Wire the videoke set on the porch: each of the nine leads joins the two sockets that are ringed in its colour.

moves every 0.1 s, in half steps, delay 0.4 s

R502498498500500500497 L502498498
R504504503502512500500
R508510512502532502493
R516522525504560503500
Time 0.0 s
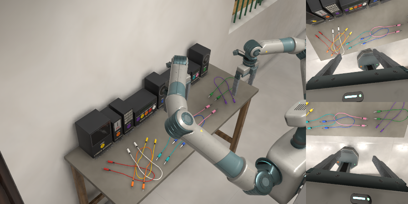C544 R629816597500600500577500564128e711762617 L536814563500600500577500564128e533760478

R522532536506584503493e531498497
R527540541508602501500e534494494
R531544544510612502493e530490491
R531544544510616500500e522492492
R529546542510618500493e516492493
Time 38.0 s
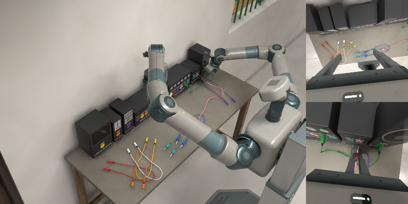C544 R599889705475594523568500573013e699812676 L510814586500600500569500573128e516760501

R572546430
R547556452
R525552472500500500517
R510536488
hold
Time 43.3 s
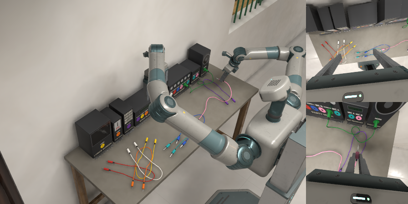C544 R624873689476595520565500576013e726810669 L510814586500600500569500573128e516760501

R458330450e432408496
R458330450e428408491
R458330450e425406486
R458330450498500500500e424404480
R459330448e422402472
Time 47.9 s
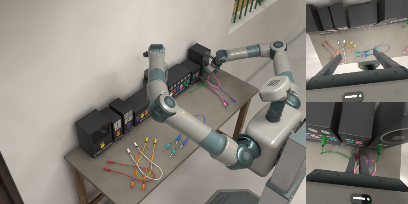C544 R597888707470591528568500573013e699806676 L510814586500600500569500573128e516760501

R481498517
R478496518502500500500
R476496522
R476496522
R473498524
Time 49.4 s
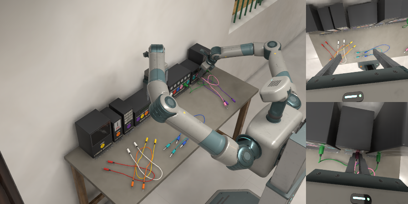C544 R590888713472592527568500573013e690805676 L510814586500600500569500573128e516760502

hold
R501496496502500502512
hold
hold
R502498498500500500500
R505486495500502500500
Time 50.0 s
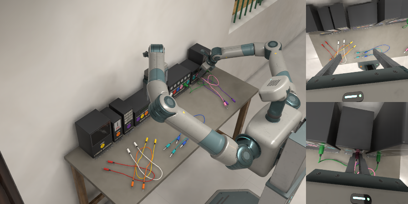C544 R590888713471591528568500573013e691805676 L510814586500600500569500573128e516760501

R510464490500508500500
R522444478500526500500e505466495
R535434462500554500500
R545444451498580498500
R549464444498600498500
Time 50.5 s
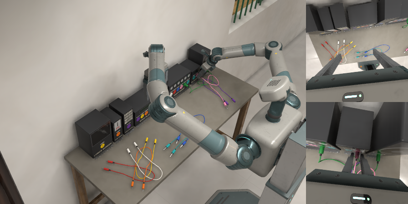C544 R591888713470591528568500573025e692805676 L510814585500600500569500573128e516760501

R549482442498612498503e442468496
R550494440498618500500e432474496
R550496438498620500500e430478495
R550496436498620500500e432486496
R551498434498620500500e440490495
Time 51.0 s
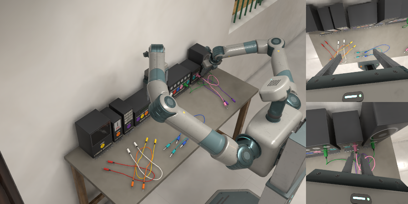C544 R598877706483592536591500542025e692798675 L510814585500600500569500573128e516760501

R551498432498620500500
R549498430498620500500
R548498427498620502500
R546498427500620502503
R546498427500620502500e500506502
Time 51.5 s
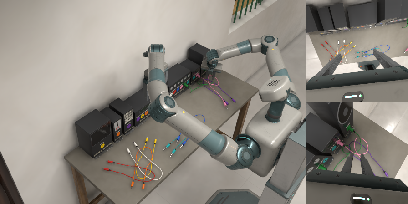C544 R607877694514592536593500462028e681794674 L510814585500600500569500573128e516760501

R544498427500620502500e514504503
R542498426500620502500e530504503
R540498428500620502500e544508504
R538498428500620502500e558506502
R536498427500620502500
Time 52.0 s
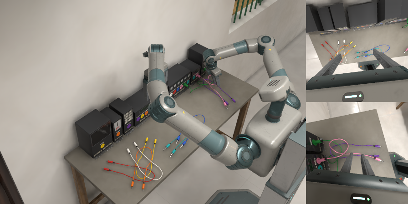C544 R617877680534593513534501406031e677795674 L510814585500600500569500573128e517760501

R533500429500620502503
R526512436500620502500
R518530446500616500500
R511544461500602500500e570526496
R504550476500582500500e549524497
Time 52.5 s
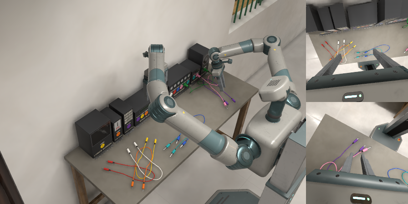C544 R625877666531594484453501412031e687795674 L510814585500600500569500573128e516760501

R500542488500556500500
R499526494500532500500
hold
R500502498
hold
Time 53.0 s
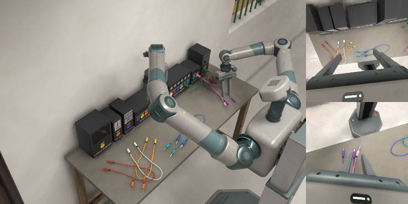C544 R629883656511594468405500468034e704799674 L510814586500600500569500573128e516760501

hold
hold
hold
hold
R500500498
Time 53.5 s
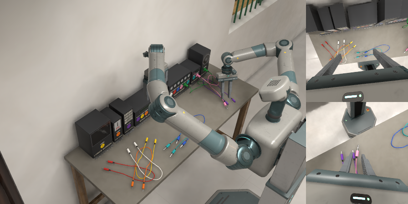C544 R628887656507594467402500481034e706801674 L510814586500600500569500573128e516760501

hold
hold
R500498498
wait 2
R504504478500500500492
R506516458500500500487
R507540448
R507560452
R502560478
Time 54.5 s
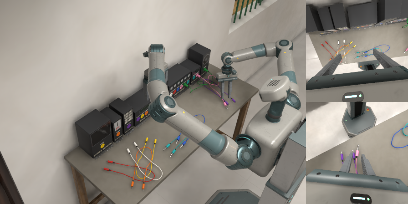C544 R628887656507594467402500481033e706801674 L510814586500600500569500573128e516760501

R499548506
R495526528
R494512533
R495506530
R496508520502500502478
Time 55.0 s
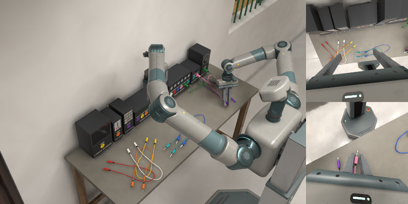C544 R629896649507594467402500481021e705804674 L510814585500600500569500573128e516760501

hold
hold
hold
hold
hold
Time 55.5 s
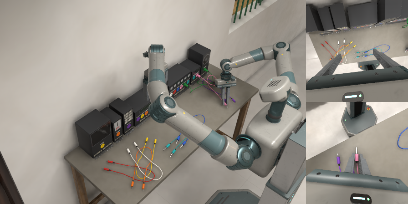C544 R629898653507594466402501482014e704806675 L510814585500600500569500573128e516760501

R501482504502490500500e496486499
R501452504502480500500e488472498
R497410504502460500500
R491384503500438500500
R477396506500414500500
R461428513500394498500e390458502
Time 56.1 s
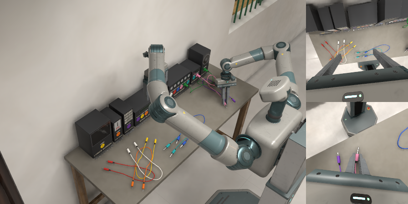C544 R628897654507594466402500479013e704806675 L510814585500600500569500573128e516760502

R448464519500384498500e372470501
R441484522500378498500e370480497
R437494523500376500500e379488492
R437496523500376500500
R435496525500376500500
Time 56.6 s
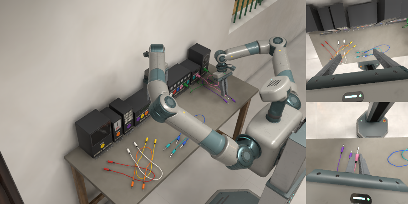C544 R624880656522594475425500433013e695797675 L510814585500600500569500573128e516760501

R432496526500376500500
R428498526500376500500e431496487
R426498525500376500500e443494488
R424496525502376500500e457494490
R425496523502376500500e471498493
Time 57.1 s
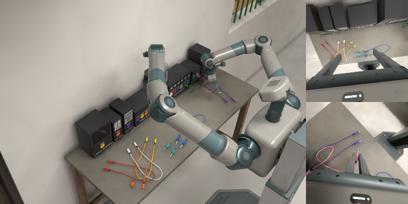C544 R612878661534594500502500400013e672794673 L510814585500600500569500573128e517760501

R423496521500376500500e484502497
R421498520500376500500e496502499
R421498518500376500500e506506503
R421498518500376500500e513506504
R420496514500376500500
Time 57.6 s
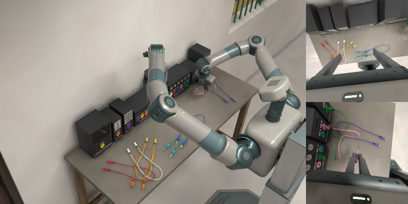C544 R596878666522594527577500437013e661793671 L510814585500600500569500573128e516760501

R420500514500376502500
R420516518502382502500
R422534526502394502500
R436546527502418502500
R453546526502446502500
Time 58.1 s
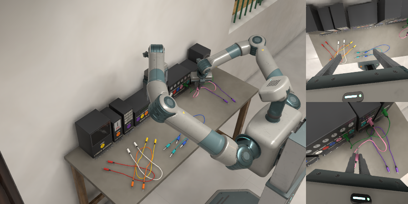C544 R580878670495594533598499518013e662793671 L510814585500600500569500573128e516760501

R473534515
R488518508502488500500
hold
R500500498500498500500
hold
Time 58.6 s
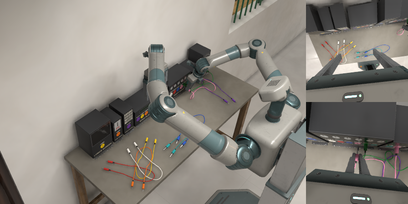C544 R567886675476594524571500571013e665801673 L510814586500600500569500573128e517760501

hold
hold
R497498504
R493498507
R488498512
R485498514e480500496
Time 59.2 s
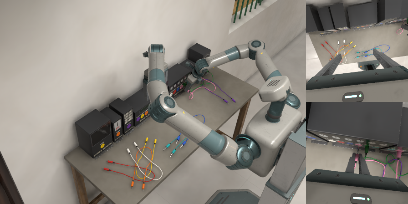C544 R566887676475594524568500573013e664803674 L510814585500600500569500573128e517760501

R483496515e479496494
R481496517e477498494
R480498519e476508496
R480498519e476508496
hold
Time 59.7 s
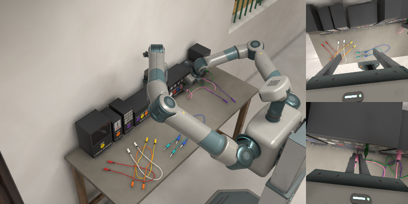C544 R563887678475594523568500573013e663803673 L510814585500600500569500573128e516760501

R490498510
hold
hold
hold
R492498509502500502510
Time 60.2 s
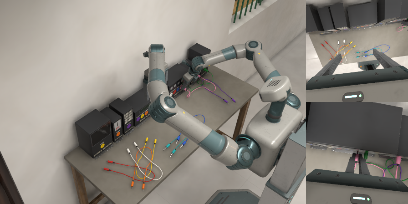C544 R561887680476594522568500573013e659803673 L510814585500600500569500573128e517760501

R492498509502500502509
hold
hold
R507498493
R517502483
R522504480
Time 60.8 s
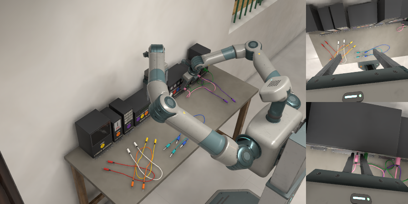C544 R559887681476594523568500573022e659803672 L510814585500600500569500573128e516760501

hold
hold
hold
hold
R502498498500500500477
